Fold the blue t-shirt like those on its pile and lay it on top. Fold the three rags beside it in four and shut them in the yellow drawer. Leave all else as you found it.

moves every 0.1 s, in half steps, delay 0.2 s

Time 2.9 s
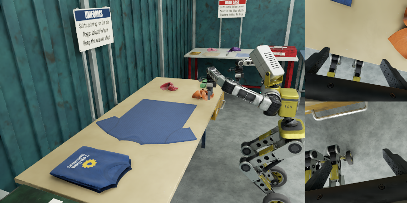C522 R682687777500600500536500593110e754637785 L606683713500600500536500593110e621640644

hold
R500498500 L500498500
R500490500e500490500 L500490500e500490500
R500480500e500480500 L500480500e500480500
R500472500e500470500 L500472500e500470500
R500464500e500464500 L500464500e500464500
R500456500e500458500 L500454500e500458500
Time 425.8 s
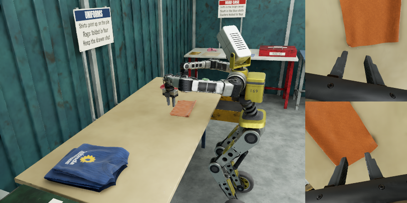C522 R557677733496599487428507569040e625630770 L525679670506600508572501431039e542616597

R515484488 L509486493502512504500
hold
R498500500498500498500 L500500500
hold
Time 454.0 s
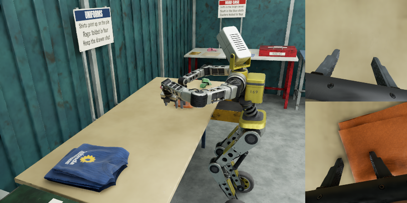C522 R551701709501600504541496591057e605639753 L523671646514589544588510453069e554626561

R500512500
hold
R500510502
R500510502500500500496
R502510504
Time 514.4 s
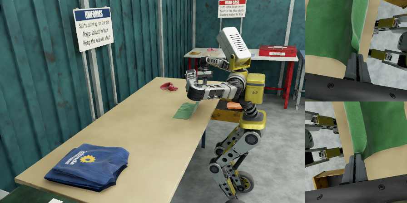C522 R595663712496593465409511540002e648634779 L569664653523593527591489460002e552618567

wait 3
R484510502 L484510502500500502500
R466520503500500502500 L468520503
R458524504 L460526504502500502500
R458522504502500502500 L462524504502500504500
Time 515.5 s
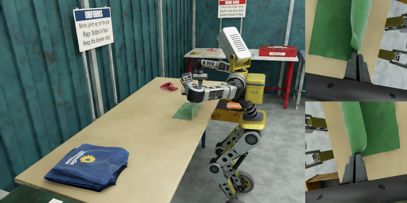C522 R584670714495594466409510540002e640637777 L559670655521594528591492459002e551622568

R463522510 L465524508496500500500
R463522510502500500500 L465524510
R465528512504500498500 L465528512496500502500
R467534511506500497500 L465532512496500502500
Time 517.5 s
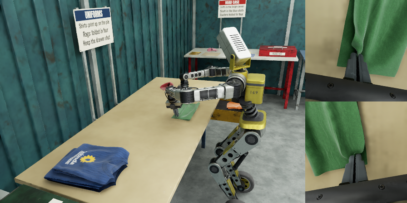C522 R559699722505597475409514540002e621647766 L534698663520597514591487460002e543631587

R492498503508500501512 L492500501492500505512
R487498507516498502518 L484502504487500511518
R487500507 L484502506
R491500507 L484500506
R485500512 L476500504
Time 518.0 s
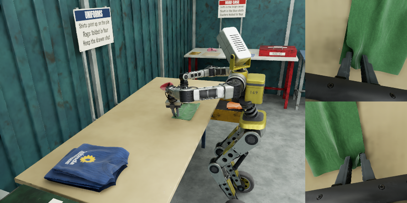C522 R557699723504598482409511540020e619645765 L532698664516598509591489460020e542630591

R478500516 L470500503500502500500
R476500518 L464500504
R478496518502500500506 L466498503500500500505
R485486514e493496495 L476486500e499488510
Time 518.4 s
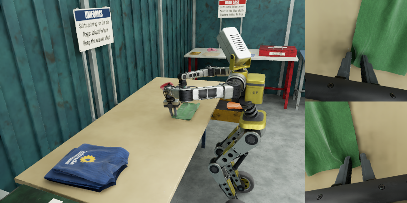C522 R553699726504598482409511540020e617645764 L526698664515598508591489460020e541631593

R493472507500500502508e498482502 L488474499500500500504
R498466502 L494466499
R500466502500502500503 L496466498500502502503
R507472491502512500500 L500472496500510502500
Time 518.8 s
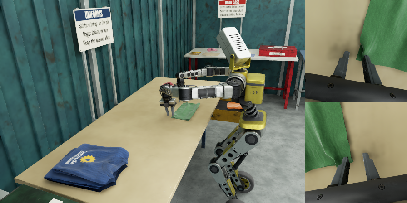C522 R550695729503598483409510540030e616642764 L522695665516598509591489460029e541628594

R518476480502522500500 L505478493500522504500
R522476476502526500500 L507482491500526504500
R522476474502526500505 L507480491501528506505
R522476474504528500500 L507480491501528506500
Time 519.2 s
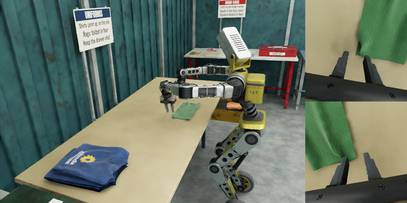C522 R553689726502599484414510550033e618640765 L522689664514599507586491450032e542626593

R523478474504528500500 L507480491502526504500
R523478474502526500500 L507482491502526504500
R522478474502526498505 L507482491500528504505
R522476474502526498500 L507480493501528506500
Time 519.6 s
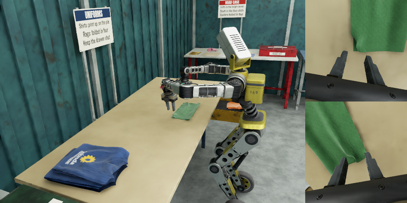C522 R558684720498599486426508566038e619638766 L524685662512599506575495434037e542625590

R523476474502526500500 L507480493503526506500e503484492
R523478474504526500500 L507482491500526504500
R520480476504526500500 L507482491500524504500
R513486485502516500500e500486502 L506490495500516502500
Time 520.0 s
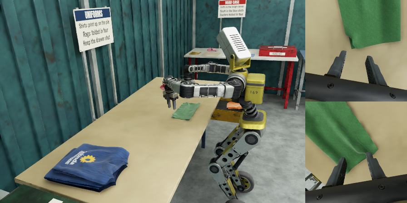C522 R563678715496599489440507580043e619636766 L525681660509599505560498420042e543622589

R506494495500506500503 L502496500500506500503
hold
hold
hold
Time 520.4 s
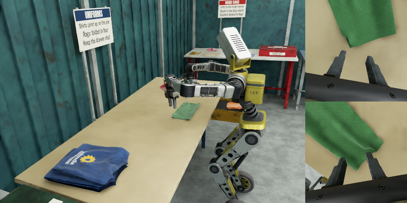C522 R565676712495599491449505586046e618634766 L526679659508600504552499414045e543622588

hold
R512504499500512500500 L506502520502510500500
R524508498502524500503 L514504541502522500503
R528508499502530500500 L519504550502528500500
R528508499502532500500 L517504551502528500500
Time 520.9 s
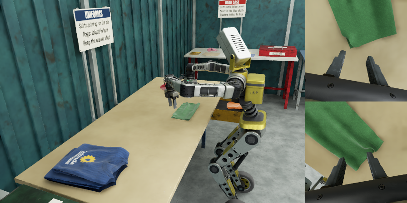C522 R566677712495599491454506588047e620635767 L527679662508600504547500412047e542622592

R528508497502530500500 L517504549502526500500e495500547
R528508497502530500500 L517504551502526500500e497498547
R528508497502530502500 L517504551502526498500e499500546
R528508499502530502503 L517506549504526498503e500502544
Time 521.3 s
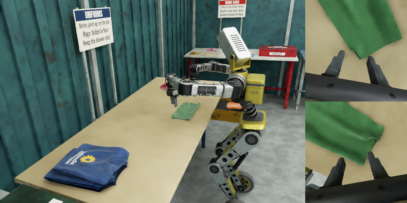C522 R572678711493600494475504597049e623635769 L531680673509599503529501404048e541622602

R528508499500530500500 L517504549504528500500e501506548
R528508497500532500500 L517504549502528500500e503508548
R530508497502532500500 L517504549502526500500e505504548
R528508499502530500500 L519504550502526500500
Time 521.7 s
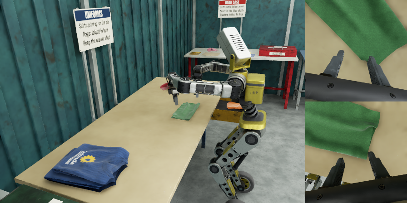C522 R579680711491600497498503600052e625636771 L535681683511599503508502400051e541623612

R516510502502524500500 L530506559500526502500
R505512506500520498500 L541510570498524504500
R500512504498518498500 L548512574498522504500
R500512504498516498500 L550512573498522504500
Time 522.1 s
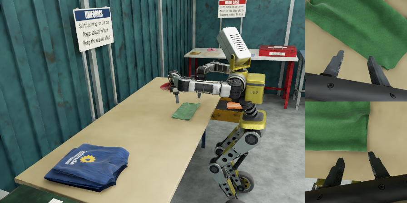C522 R583682711491600500518501598052e627637771 L540682696511599501489502401051e544625626

R500512504498516498500 L548512574496524504500e538500583
R499512506498518498500 L548512576496524504500
R499512506500518498500 L548512576498522504500
R498514504500516500500 L545514568498522504500
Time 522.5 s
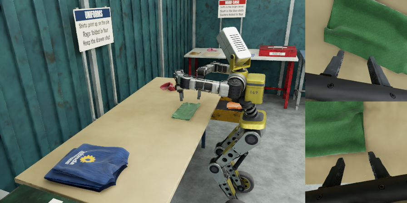C522 R583685712492600500531503595052e628638772 L551685712508600497471499404051e552626644

R500526502 L528528543
R502540502 L510542515500504502500
R500548500500500500500 L498550500
R498546498 L498548498
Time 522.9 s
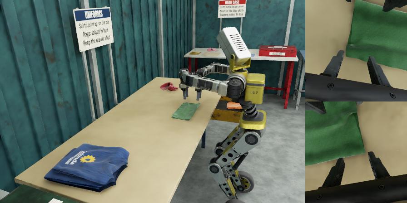C522 R583689713493600500540503592052e629641772 L559689723505600494460497408051e560630654

R500528498 L500530500
hold
L500500500
R500500500
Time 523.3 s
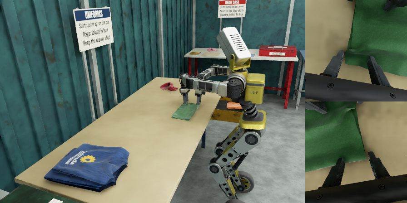C522 R583697713493600500540503592052e629644771 L559697723505600495460497408051e560634655

hold
R496504502 L498504500
R494508503 L498506500
R494508503
L500502500
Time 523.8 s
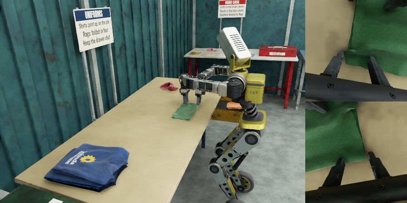C522 R583698713493600500540503592052e629645771 L558698723505600495460497408051e561634655

hold
hold
hold
R500502500 L500504500
R500506500 L500508500
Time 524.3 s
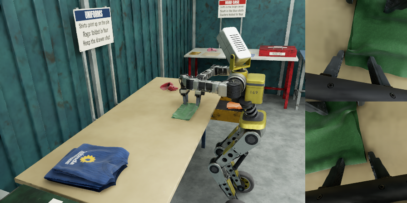C522 R582698713493600500540503592052e629645771 L558698723505600495460497408051e561634655

R500510500 L500510500
R500508500 L500510500
R500508500 L502510500
R500508500 L502508500
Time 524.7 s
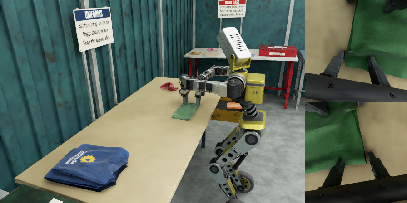C522 R582700713493600500540503592052e629646771 L558700723505600495460497408051e561635655

R498508500 L502510500
R498508500
R498512500
hold
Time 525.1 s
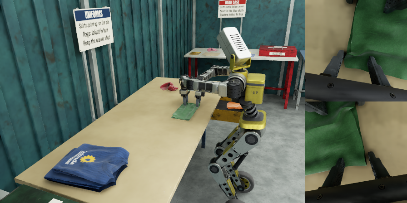C522 R582701713493600501540502592052e629646771 L558701723504600495460497408051e561636655

R498510500
R498508500498500500497 L500510500502500498497
R498508498 L500508498
R498508496500500500496 L500508496500500498496
R497508494 L500508496500500498500
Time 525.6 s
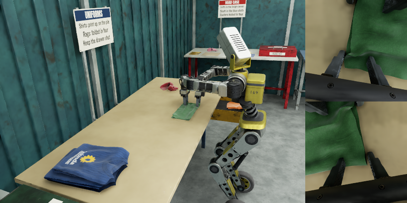C522 R582701713493600500540503592049e629646771 L558701723504600495460497408048e561636655

R497508494500500500497 L500508496500500498497
R498508496 L497508494
R498508496500500500496 L497510494502500498496
R498508496 L497508494
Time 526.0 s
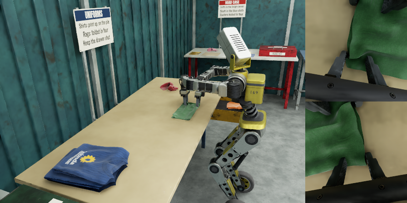C522 R582701712493600500540503592042e628646770 L558701722504600495460497409041e560636654

R498508496500500498496 L497510494500500498497
R498510496 L497510494
R498510496500500500497 L497508494500500498496
R498508496 L495510494
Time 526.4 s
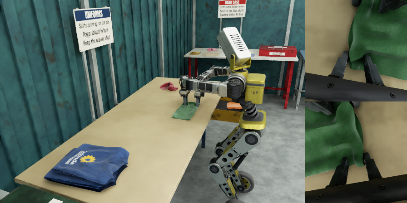C522 R581701711493600500540503592033e627647770 L558700722505600495459498409034e559636653

R500510496502500500496 L497510494500500500497
R498510496 L497508494
R500510496500500498497 L497510494500500498496
R500510496 L495510494
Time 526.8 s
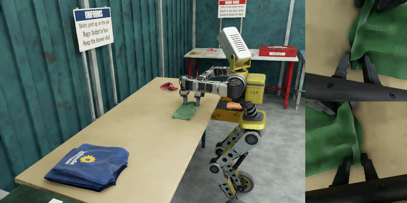C522 R581701710492600500540503592026e627647769 L558700721504600496459498409027e558635652

R500510496500500498497 L495510494498500498496
R498510496 L495510492
R498510496502500500496 L497510494500498500497
R498508496 L495508492
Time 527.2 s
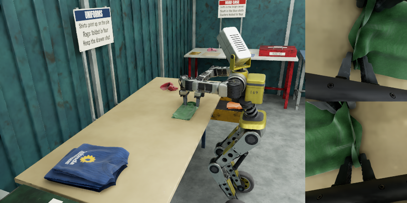C522 R580701710493600499540503592020e626647769 L557700720505600495459497409019e558636652

R500510496500500500497 L495510494500500498496
R500510496 L497510494
R500508496500500498496 L497510494498500500497
R498508496 L497510492
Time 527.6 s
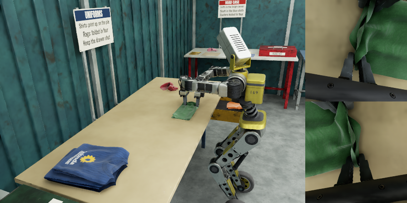C522 R580701709492600500540503592014e625647769 L557700719505600496460498408012e557636650

R498508496500500500494 L497510492500500500495
R497508494500500500494 L495510492500500498495
R499510494500500500495 L495510492
R500508496502500498495
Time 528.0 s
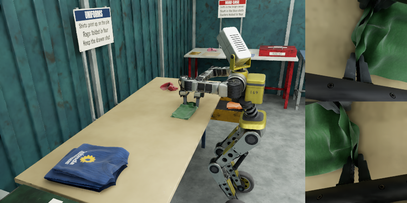C522 R579701708492600500540503592009e624647768 L557700718505600496460498409004e556635649

hold
R502508498500500500500 L498510496
hold
hold
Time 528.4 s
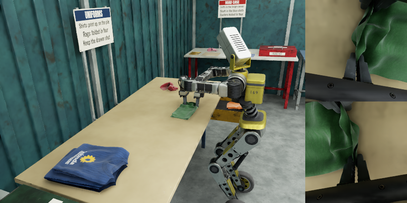C522 R579701707492600500540503592007e623647767 L556700718505600496460498409004e556635649

R500496496500500498500 L495496494
R497482494 L495484490
R495472492 L497472490
R497468492 L499468492
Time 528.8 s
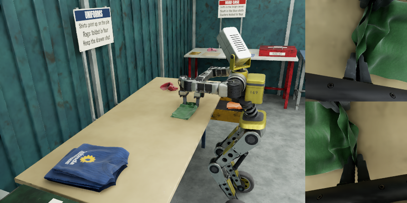C522 R579699707493600500540503592007e622647767 L556699717505600495460498408003e555635648

R497470494 L497468494
R495472494 L497472494
R498482496 L500482496
hold
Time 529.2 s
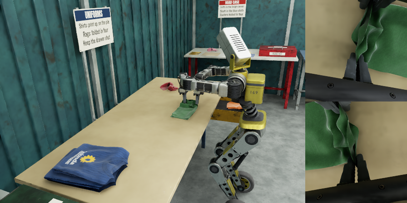C522 R578693705493600500540503592007e620644766 L555692715505600495460498408003e554631646

hold
hold
hold
R495490488 L495492488
R490480477500500502500 L490482477
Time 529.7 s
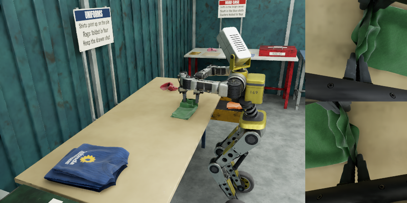C522 R578692705493600500540503592007e620644766 L555691715505600495460498408003e553631646

R487476471 L487476473500500498500
R489476473500502502500 L489476475
R489476473 L491476475500500498500e487478475
R489476471498500502500e476486480 L491476473e487482473
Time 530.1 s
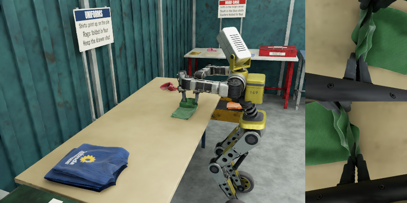C522 R576687700492600500540503591007e614642763 L553687710506600495460498409003e550629641

R487482469e476484478 L487482469500500498500e487488469
R484488465498500502500 L486488465e484492463
R484492461 L484492461
R484488461498500502500 L484490463
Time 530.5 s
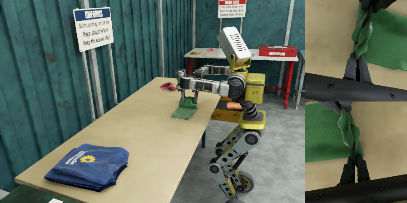C522 R573683693491600500540504591007e609639758 L551683703507600495460499409003e547625634

R486490461 L484490463502500500500
R484492463496500500500 L486490463
R484490461 L484490461
R484492461496500502500 L484492463
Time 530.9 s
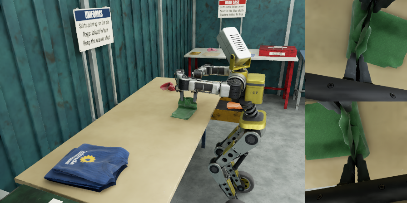C522 R570681685490599498540506591007e603638751 L547681695507600496460500408003e544625625

R486500461 L486500463500500498500
R484508463 L486508463502500498500
R484512463498498500500 L484512461
R484512461 L484512461502500500500e494504460
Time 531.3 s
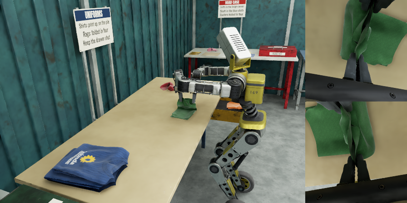C522 R566681677489599497540508591007e598638745 L544681687508600497460500409003e542625617

R486512461496500502500 L486514463502500500500e496502458
R486512461 L486514463502500498500e498504456
R484514463 L484512461502500498500
R484514463498500500500 L484512463
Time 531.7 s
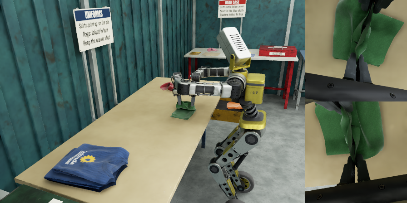C522 R563683668488599495540510591007e594640738 L541683679509600499460502409003e541626608

R487518469 L487518469502500500500
R489524475498500502500 L489526475
R489528475498500502500 L490528477502500498500
R491528475 L492528477
